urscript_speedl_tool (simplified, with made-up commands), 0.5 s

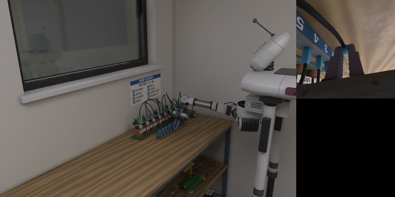R 185 747 1725, -38 82 -42, 75 1 -66, 11. Base. Camera 1660, -1 28 96, 100 3 0

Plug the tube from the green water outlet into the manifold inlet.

speedl(in_tool([0.009, 0.057, -0.066, -0.25, 0.48, -0.49]), a=5)
rq_move(255)
set_base([0.000, 0.000, 0.000])
